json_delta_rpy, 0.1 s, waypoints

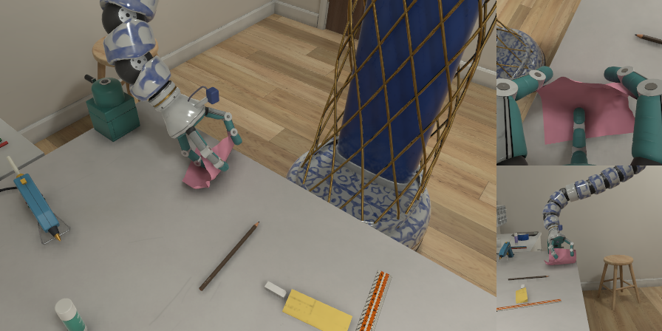R 680 -67 44, -24 62 -74, 94 -2 -33, 76, tips 0 -47 147, 39 22 146, -40 23 147. Camera 1129 370 618, -56 -46 -69, -64 77 1

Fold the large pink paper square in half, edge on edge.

{"arm": {"position": {"x": 1.0, "y": -4.5, "z": -2.0}, "rotation": {"roll": -0.5, "pitch": 0.2, "yaw": 0.3}, "grip": 0.51, "thumb": {"thumb_x": 0.0, "thumb_y": 1.0, "thumb_z": 0.0}, "index": {"index_x": -2.5, "index_y": -1.0, "index_z": 0.0}, "middle": {"middle_x": 2.0, "middle_y": -1.2, "middle_z": 0.0}}}
